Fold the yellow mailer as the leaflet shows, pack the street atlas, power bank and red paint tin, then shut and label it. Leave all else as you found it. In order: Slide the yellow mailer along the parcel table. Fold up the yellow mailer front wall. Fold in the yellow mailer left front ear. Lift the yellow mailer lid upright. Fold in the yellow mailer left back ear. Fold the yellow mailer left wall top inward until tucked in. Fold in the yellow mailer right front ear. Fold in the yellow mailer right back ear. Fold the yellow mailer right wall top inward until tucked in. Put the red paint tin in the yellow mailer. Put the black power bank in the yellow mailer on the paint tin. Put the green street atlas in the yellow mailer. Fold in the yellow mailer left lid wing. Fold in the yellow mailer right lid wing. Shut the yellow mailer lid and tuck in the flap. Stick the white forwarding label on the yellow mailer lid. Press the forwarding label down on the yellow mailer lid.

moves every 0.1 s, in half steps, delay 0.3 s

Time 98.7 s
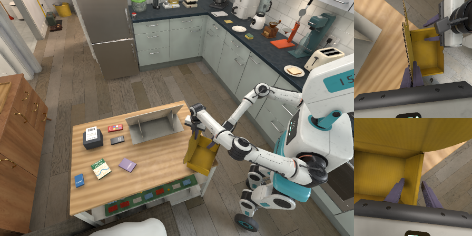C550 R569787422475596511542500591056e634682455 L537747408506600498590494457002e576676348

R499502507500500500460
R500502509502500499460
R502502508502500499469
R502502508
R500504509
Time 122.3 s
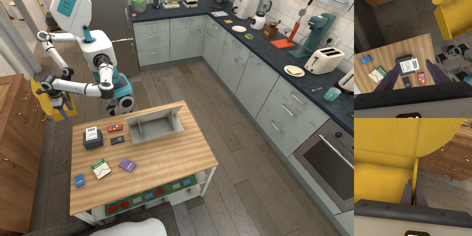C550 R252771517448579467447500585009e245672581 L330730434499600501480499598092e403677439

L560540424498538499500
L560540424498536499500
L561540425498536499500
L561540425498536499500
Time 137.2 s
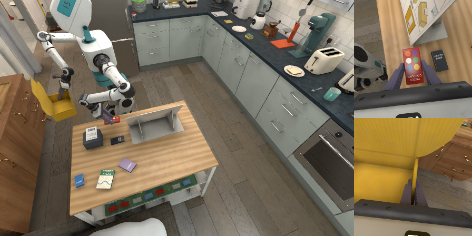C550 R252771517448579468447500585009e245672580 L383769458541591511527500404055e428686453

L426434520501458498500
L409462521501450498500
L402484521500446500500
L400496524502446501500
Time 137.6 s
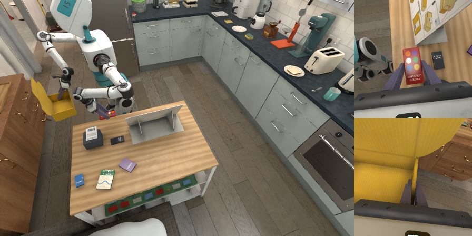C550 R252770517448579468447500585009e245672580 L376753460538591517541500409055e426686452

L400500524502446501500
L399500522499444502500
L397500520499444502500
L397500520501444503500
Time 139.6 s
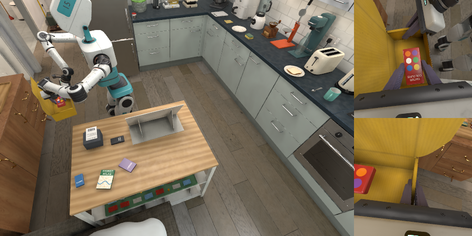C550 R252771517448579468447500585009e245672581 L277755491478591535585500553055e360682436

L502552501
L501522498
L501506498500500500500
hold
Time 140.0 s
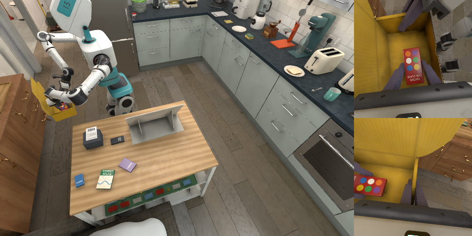C550 R252771517448579468447500585009e245672581 L277772491478591536585500553055e357689437

hold
L500498500500500500521
hold
hold
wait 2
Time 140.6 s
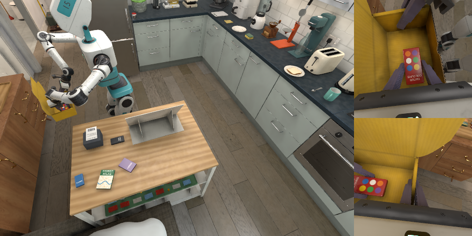C550 R252771517448579468447500585009e245672581 L277774491478591536585500553055e357690437

hold
L502476501
L500432500
L501404498
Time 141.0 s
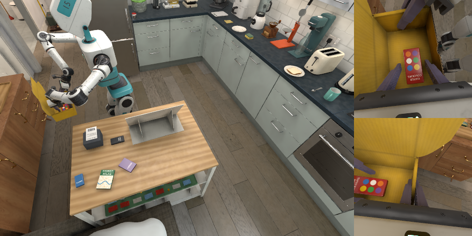C550 R252771517447579468447499585009e245672580 L277774491478591536585500553076e357690437

L504404498e517456496
L510428492501496498500
L518462483499492497500
L537488464499486494500
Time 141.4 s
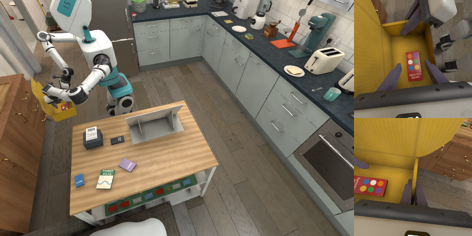C550 R252771517447579468447499585009e245672580 L277761491477591536585500553076e359685437

L561502441498476492500
L575508426497470489500
L578512424497470489500
L578512424497470489500
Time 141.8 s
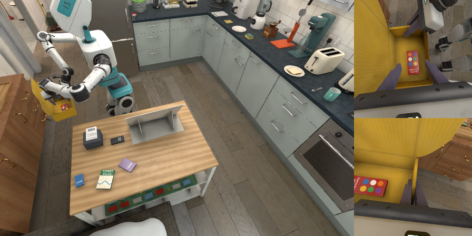C550 R252771517447579468447499585009e245672580 L281751486477591534581499558076e366680435

L580512422496470488500
L580510425496468488500
L582510429496468488500
L586512431496468488500
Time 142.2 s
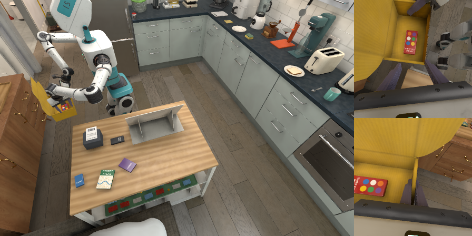C550 R252771517448579468447499585009e245672580 L298753470477594527565495576076e387682435

L591512439496468488500
L595510444496470488500
L599510449496468488500
L600510454496468488500e572516548
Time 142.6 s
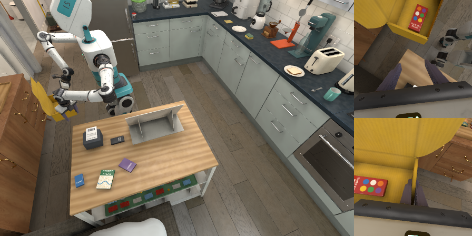C550 R252771517448579468447499585009e245672580 L316756454479596519544492589076e405684440

L602510462496468488500e569522553
L603510468496468488500
L606510474497468489500
L610512479497470489500
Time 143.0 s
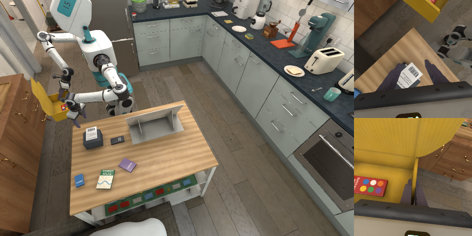C550 R252771517448579468447499585009e245672580 L338758442483598511521492598076e422687449

L610510479496470488500
L607510480496468488500e545508564
L607510480497468489500e539508562
L603518482497472489500e530502554
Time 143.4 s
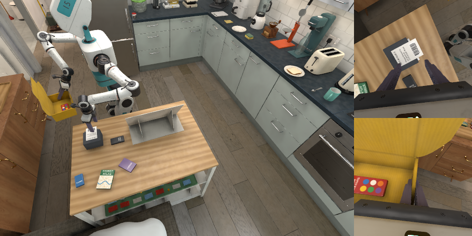C550 R252771517447579468447499585009e245672580 L361760436489599506496494600076e437690463

L594530486497474489500e522500544
L569544489498480492500e514502530
L533556492e505502510
L509550496499498497500e499504497
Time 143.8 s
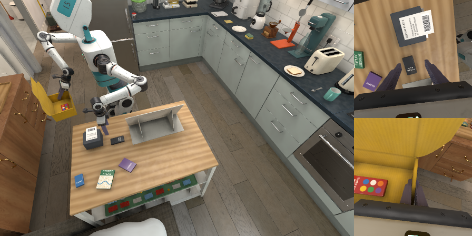C550 R252771517447579468447499585009e245672580 L384763431496600501473498596076e446692477

L500524500e497498493
Le502498501
hold
hold
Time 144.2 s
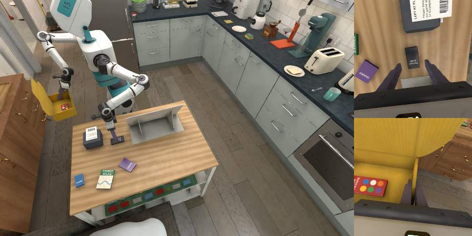C550 R252771517447579468447499585009e245672580 L394774430500600501464499593076e448692480

L498534499500500500512
L499568497
L499574497e490510482
L501564498e489514484
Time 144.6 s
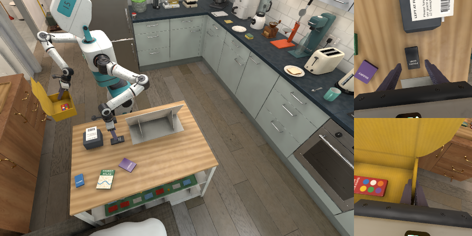C550 R252771517447579468447499585009e245672580 L394774430500600500464500593076e448692480

L500552500e491508485
L500538500e493504489
L500520500
hold
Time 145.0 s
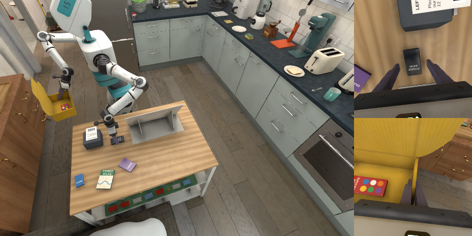C550 R252771517447579468447499585009e245672580 L394790429500600501464499593088e445694475

hold
hold
L500500500500500500460
L500500500500500500460
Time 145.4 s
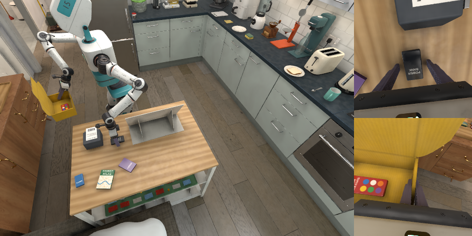C550 R252771517447579468447499585009e245672580 L393794429500600500464500593088e444694474

L500500500500500500460
hold
L500500500500500500460
L500500500500500500460
L500500500500500500490
L500500500500500500490
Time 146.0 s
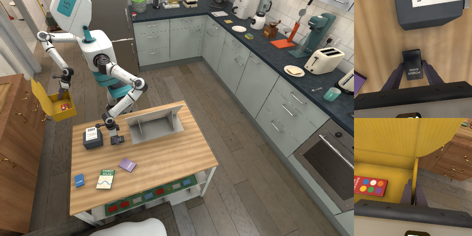C550 R252771517447579468447499585009e245672580 L393794429500600500464500593055e444694474

L500500500500500500490
hold
L500474500
L500430500e514490523
L501400503e515492528
L502392501e513490525
L502416501e506494513
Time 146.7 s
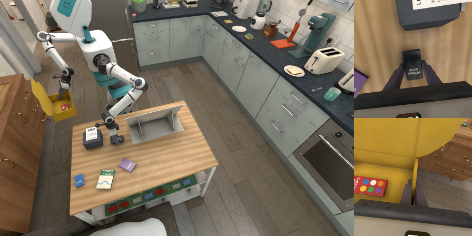C550 R252771517447579468447499585009e245672580 L393790429500600500464500593055e445694475

L500460500e502496504
hold
hold
hold
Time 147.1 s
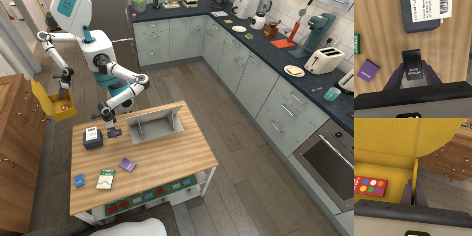C550 R252771517447579468447499585009e245672580 L394771429500600500464500593055e448692480

L492454502500504500500
L480412502500512500500e499494494
L458410507500528500500e491498477
L436432507500542500500
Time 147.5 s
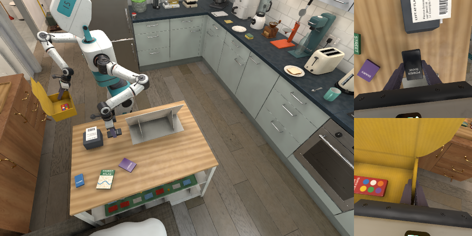C550 R252771517447579468447499585009e245672580 L393769429500600501464500593055e448692480

L424460509501550498500
L418482510501552498500
L415494511500552500500
L416496509501552503500
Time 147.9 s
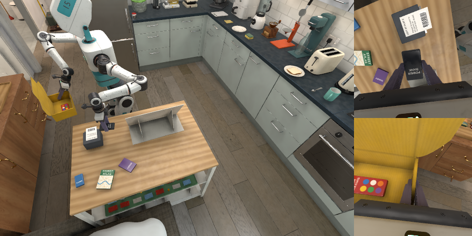C550 R252771517447579468447499585009e245672580 L383752431500600500488500599055e445690475

L418498510501552503500
L420500511499552502500
L420500514500554500500
L420498514500554500500
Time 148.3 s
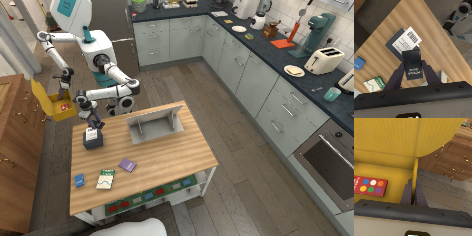C550 R252771517447579468447499585009e245672580 L364751433500600500528500596055e436687461

L423498518499552502500
L425498521501552503500
L427498525502552501500
L429500526500552500500
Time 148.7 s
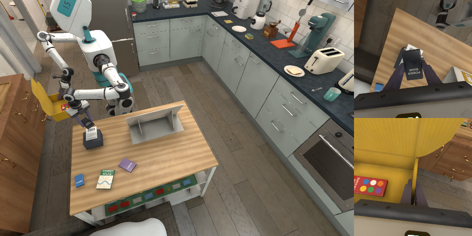C550 R252771517447579468447499585009e245672580 L347751436501600500564500577055e423685449

L431500530500552500500e433490472
Re498498503 L434498534499552502500e433488475
L434498537499552502500e435490480
L436498538500554500500e431494482
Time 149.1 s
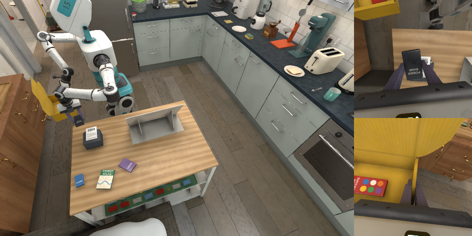C550 R252771517447579468447499585009e245672580 L331751442501600500589499546055e408684441

L438498542502554501500e428492487
L441500545502552501500
L441498548500552500500
L441498548499552502500
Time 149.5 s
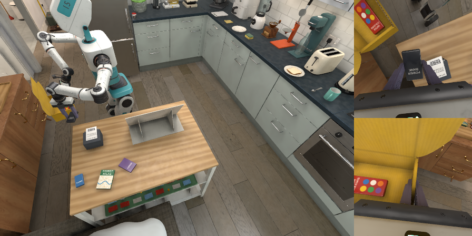C550 R252771517447579468447499585009e245672580 L317751450501600500600499506055e392682436

L443500549501552503500
L445500550502552501500
L442498551500552500500
L440498554500552500500
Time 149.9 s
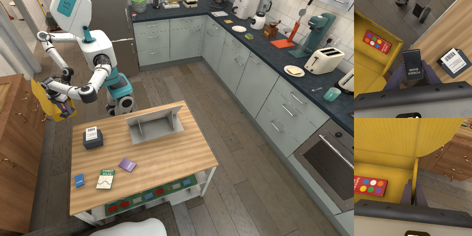C550 R252771517447579468447499585009e245672580 L302751462500600500592500462055e372681435

L436498561500550500500e416492521
L432498566499546502500e415492527
L432500571501536503500e415494534
L437504569502526501500e424502535
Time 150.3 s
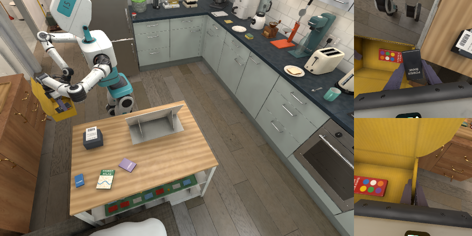C550 R252771517447579468447499585009e245672580 L291751472501600500574500432055e359681437

L457516549499514502500
L477534526499506502500
L492566509
L499588502
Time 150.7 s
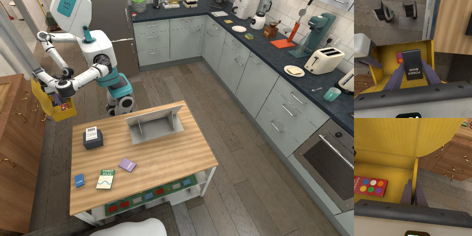C550 R252770517447579468447499585009e245672580 L276752488501600500554499416055e338681445

L501576498502500501500
L501548498
L500522500
hold
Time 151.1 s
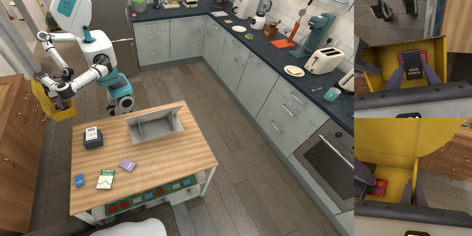C550 R252771517447579468447499585009e245672580 L275767489501600500553500415055e336687447

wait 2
L502498501500500500540
L502498501500500500540
L500500500500500500540
L500500500500500500540
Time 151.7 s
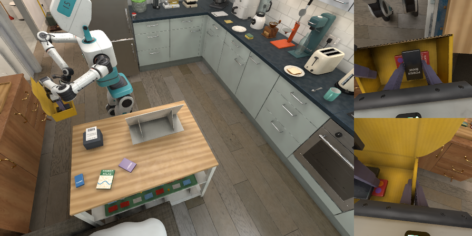C550 R252771517447579468447499585009e245672580 L275771489500600500553500415055e336690447

L500500500500500500540
R501498498497500498500 L500500500500500500535
hold
hold
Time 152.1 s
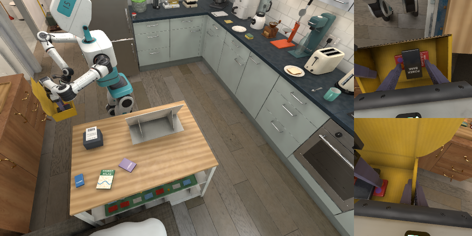C550 R252771517447579468447499585009e245672580 L275771489500600500553500415087e336690447

hold
hold
L502474501
L502428501
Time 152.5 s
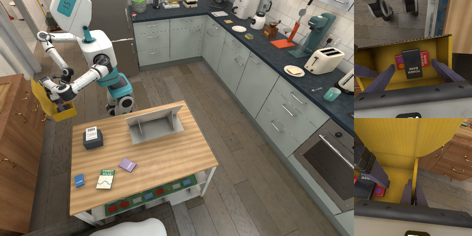C550 R252771517448579468447499585009e245672580 L275771489500600500553500415122e336690447

L502408497
L505422492498498499500
R500498500 L518452478497496501500
L534478460497492501500
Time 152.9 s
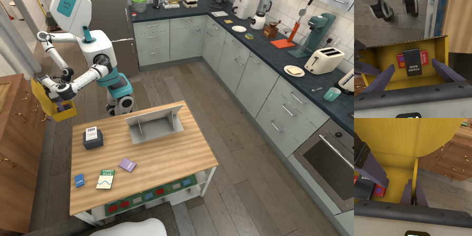C550 R252771517448579468447499585009e245672580 L275761489499600500553501415122e337684446

L552496440496486502500e567488469
L564504425493484503500
L571506417493482503500
L574506416493482503500
